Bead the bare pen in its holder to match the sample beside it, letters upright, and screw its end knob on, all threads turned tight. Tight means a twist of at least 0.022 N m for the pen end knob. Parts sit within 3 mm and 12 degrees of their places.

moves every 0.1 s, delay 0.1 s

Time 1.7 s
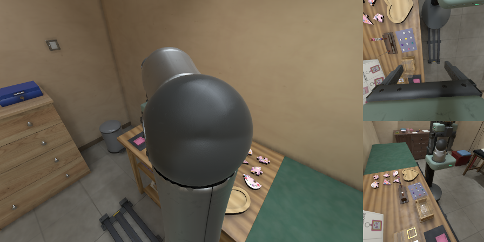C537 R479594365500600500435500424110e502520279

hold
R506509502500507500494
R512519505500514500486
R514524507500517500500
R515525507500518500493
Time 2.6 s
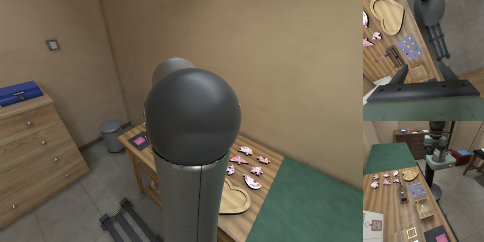C537 R489610370500600500409500458082e501521287

R516525507501518500500
R516525506501518500493
R515525506500518500500
R514526507500518500493
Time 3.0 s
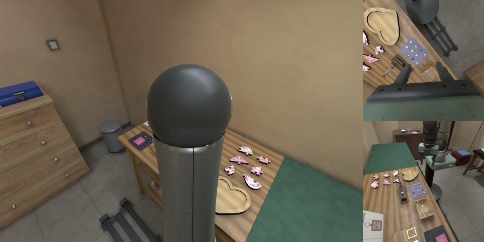C537 R496622373500600500401500486067e501522293

R513526506500518500500
R513527505500519500492
R513530506500518499500
R514532506500518499492
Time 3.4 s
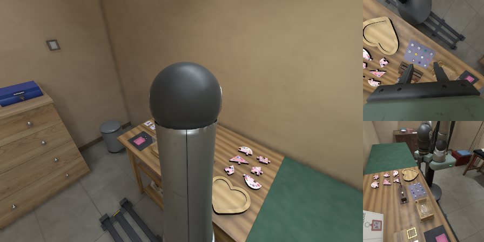C537 R502634375500600500401500514052e500524303

R513534506501518500500
R512536505501518500492
R512536505500518500500
R511536505500518500492
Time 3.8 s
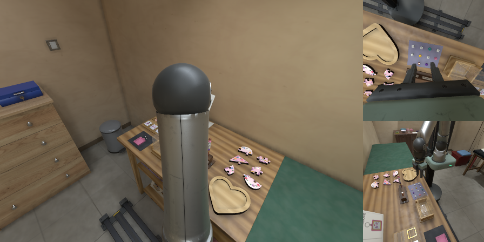C537 R508650378500600500409500541036e499529315

R511536504501519500500
R509537504501518500500
R507539503500512500500
R505539502500506500500
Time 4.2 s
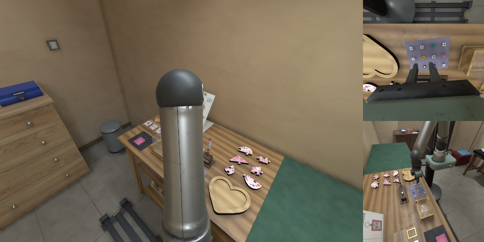C537 R512666380500600500423500564028e499537329

R502532501
R500523500500501500497
R500513500500500500497
hold
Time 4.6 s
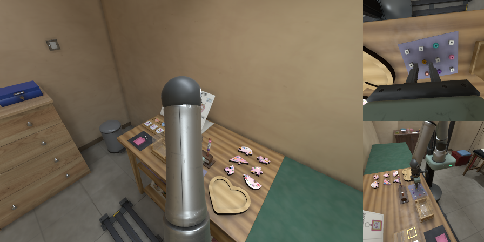C537 R513679380500600499426500567025e500543336

hold
hold
hold
R499506501500500500497
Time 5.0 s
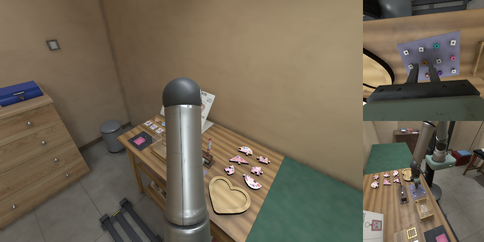C537 R513679380500600500425500567025e500543336

R499511502500500500496
R499513502500500500497
R499511501
R500506500
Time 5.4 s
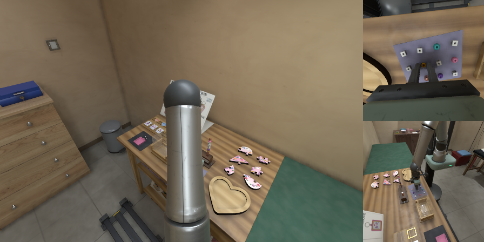C537 R513685381500600500426500567019e500546340

hold
R500500500
R500500500500500500497
R500500500500500500496
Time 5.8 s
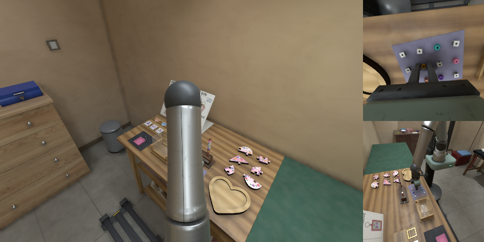C537 R513685381500600500426500567016e500546340

R500500500500500500497
hold
R500500500500500500497
hold
hold
R500500500500500500496
R500500500500500500508
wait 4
R500489500
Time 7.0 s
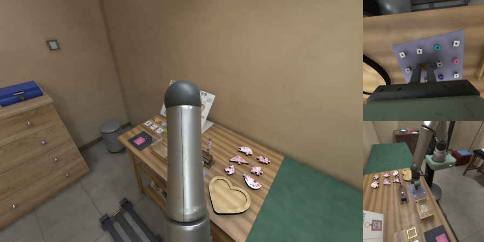C537 R513685381500600500426500567013e500546340

R500476502
R501464507
R502457513
R502454516
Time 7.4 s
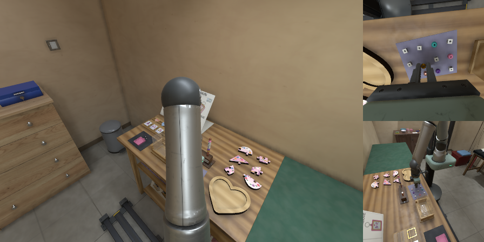C537 R513673383500600500426500567013e498539332

R502454518
R502453519
R502453519
R502454519
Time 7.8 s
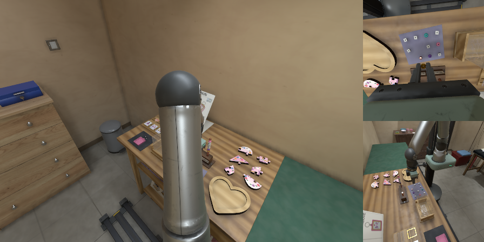C537 R514652391500600500426500567013e498534324

R503456521
R504460528
R505467534e505507512
R506481539
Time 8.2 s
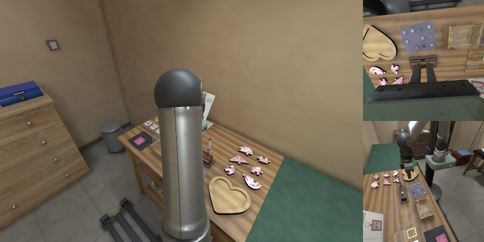C537 R516633402500600500426500567013e499534324

R507495539
R508505531
R509508519
R506506508
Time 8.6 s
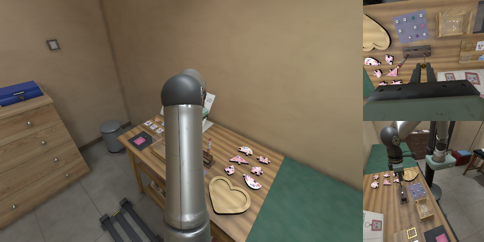C537 R519631416500600499426501567013e500541335

hold
hold
hold
hold
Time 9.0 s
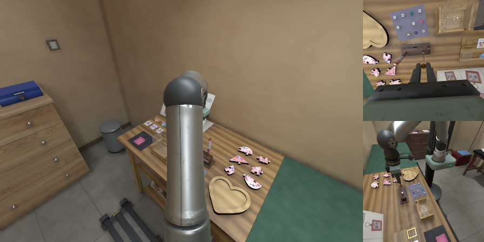C537 R520632418500600500426500567013e501542335

R500508500
R499517501
R499519501
R500516500
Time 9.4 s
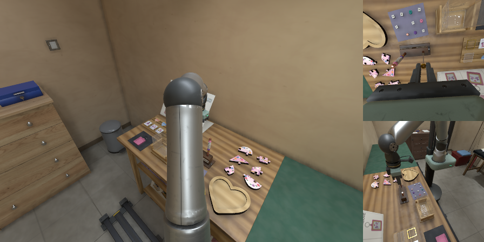C537 R520637418500600500426500567013e500543337

R500512500
R500510500
R500513500
R500520500
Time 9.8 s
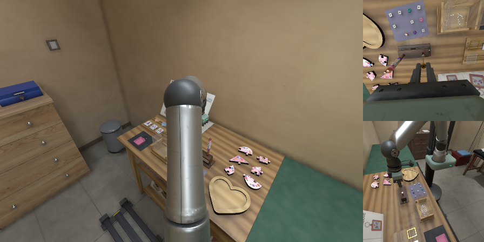C537 R520643418500600500426500567013e500545339

R500526500
R500529500
R501529500
R501527500
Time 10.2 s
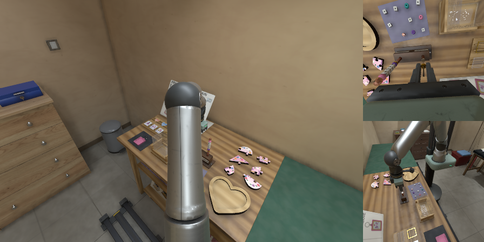C537 R520655418500600499426500567013e501549343

R500520499
R500512500
R500505500
hold
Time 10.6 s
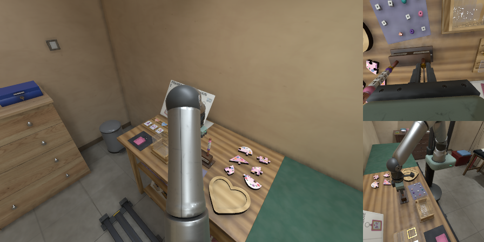C537 R520662418500600500426500567013e501552346

hold
hold
hold
R500500500500500500513
hold
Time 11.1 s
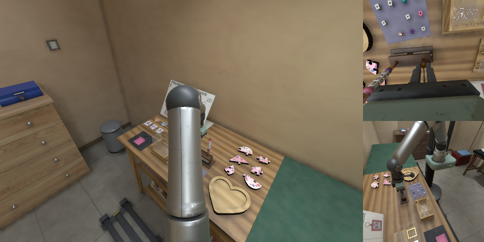C537 R520661418500600500426500567026e501552346

hold
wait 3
R493499492
R486498483
R481500473
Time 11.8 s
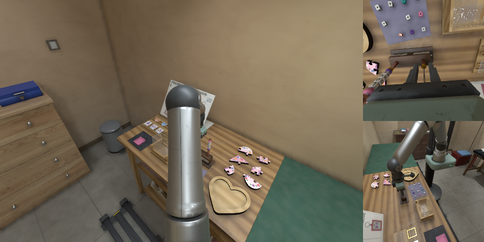C537 R518661415500600500426500567026e499549343

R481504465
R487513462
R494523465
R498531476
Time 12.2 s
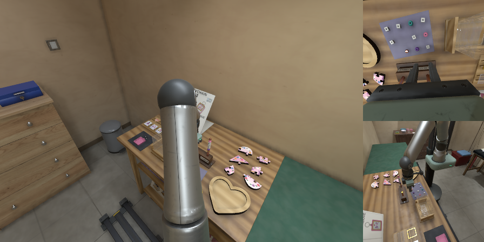C537 R511665400500600500426500567026e496544337

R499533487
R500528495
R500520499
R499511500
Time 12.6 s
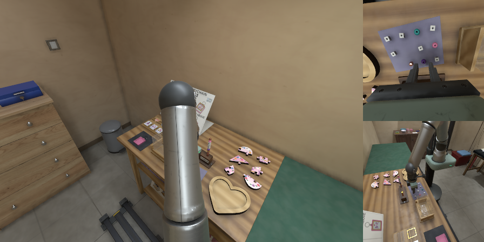C537 R511678395500600500426500567026e497548342

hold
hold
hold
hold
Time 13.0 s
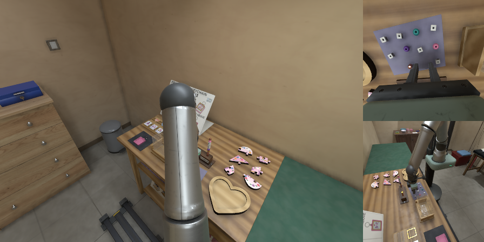C537 R511680395500600500426500567026e497549343

hold
hold
hold
R500499491
R500499481
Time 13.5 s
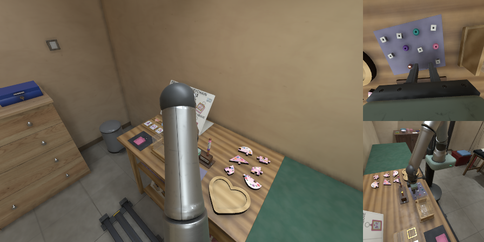C537 R511680393500600500426500567026e497548342

R499499473
R499500469
R499500473
R500501482
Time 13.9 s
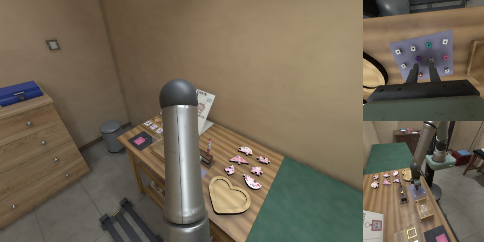C537 R510680382500600500425500567026e498543337

R500501491
R500500497
hold
hold
hold
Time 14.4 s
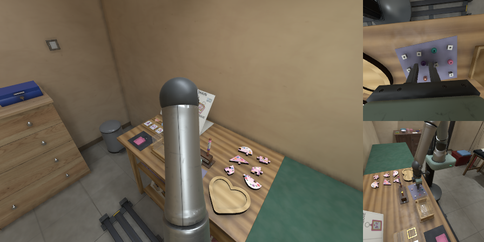C537 R510680379500600500426500567026e498543336

R500506499500500500497
R500512499500500500496
R500512499500500500497
R500509499
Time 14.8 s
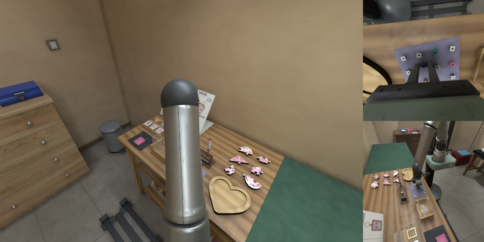C537 R510684379500600500426500567020e498545339

R500505499
R500502500
hold
R500500500500500500497
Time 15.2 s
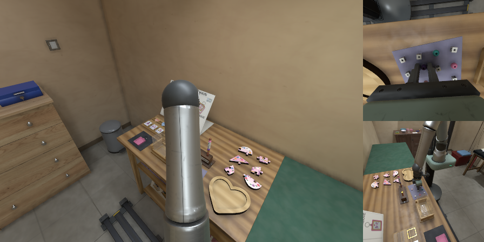C537 R510685379500600500426500567020e499546340

R500500500500500500496
R500500500500500500497
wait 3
R500500500500500500497
R500500500500500500496
R500500500500500500508
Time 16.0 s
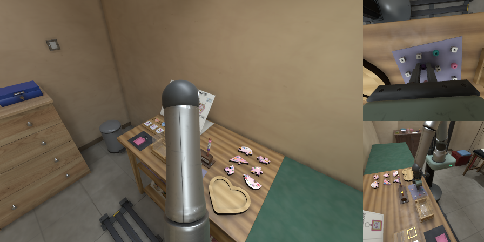C537 R510685379500600500426500567015e499546340

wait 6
R500488501
R501476503
R501465507
R502458513
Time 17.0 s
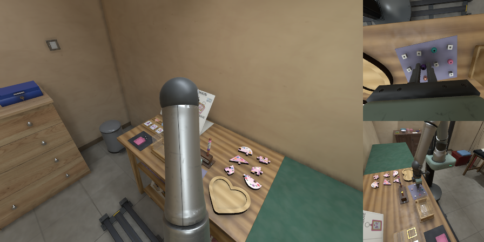C537 R511676380500600500426500567015e498540333

R503455518
R505455521
R504455521
R504455520
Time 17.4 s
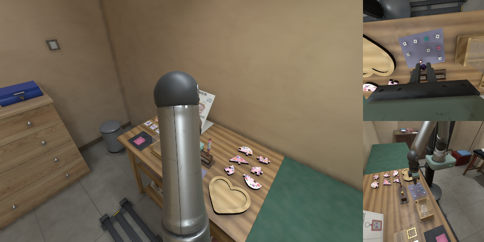C537 R512655389500600500425500567015e497534325

R505455522
R505458525
R505463531
R507471537
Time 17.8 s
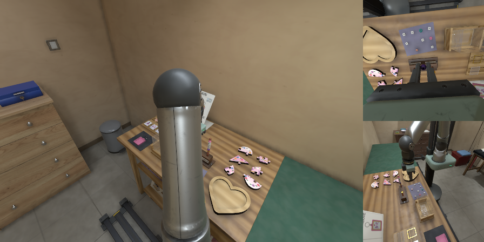C537 R514636400500600500425500567015e497533323

R509484541
R510497539
R510505530
R510508519
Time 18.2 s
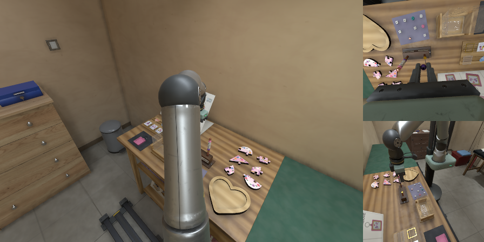C537 R519633416500600499426501567015e499541334

R506506508
hold
hold
hold
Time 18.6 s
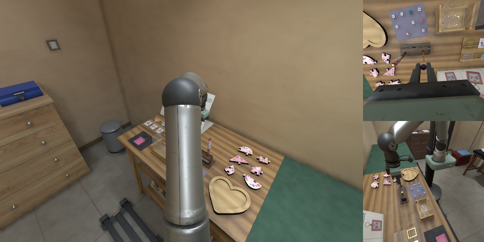C537 R520634418500600500426500567015e499543336

hold
R499509500
R498517501
R499517501
R500512500
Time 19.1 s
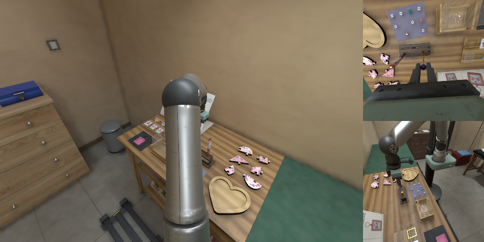C537 R520639418500600500426500567015e499545338

R500511499
R500514500
R500522500
R500529499
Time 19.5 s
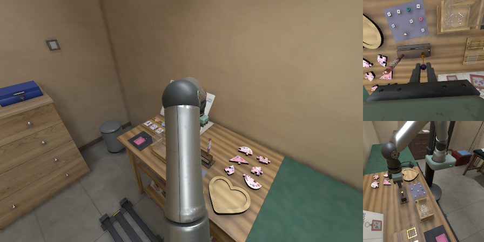C537 R520645418500600500426500567015e499547341

R500531499e504509510
R500529500
R501522500
R500513499
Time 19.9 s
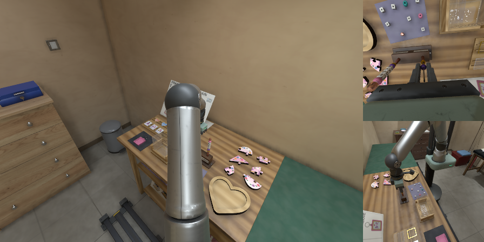C537 R520659418500600500425500567015e500551345

R500506499
R500502500
hold
hold
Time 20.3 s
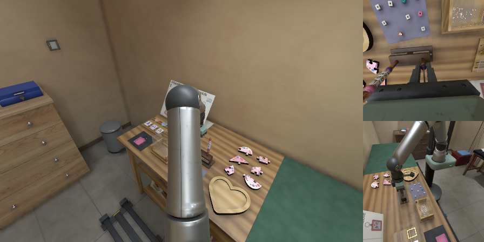C537 R520661418500600500426500567015e500551345

R500501500500500500513
hold
hold
hold
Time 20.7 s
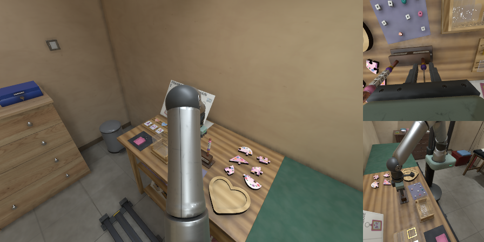C537 R520661418500600500425500567028e500552346

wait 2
R493498492
R485498483
R480499473500498500500
R478501466500495500497
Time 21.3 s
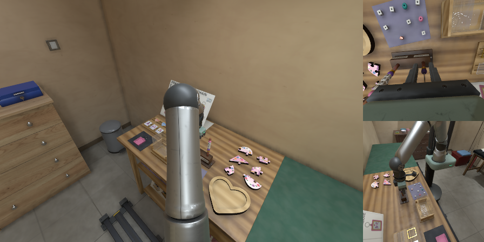C537 R516660413500600500425500566028e498547341

R480505460500490500500
R484510458500485500500
R488515461499483500500
R490520467499485500500
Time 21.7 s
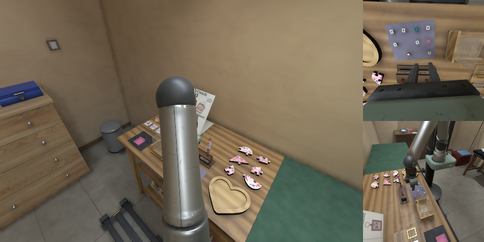C537 R508664395500600500415500552025e496540332

R493528478500491500500
R496533487500497500500
R498529495
R500520499
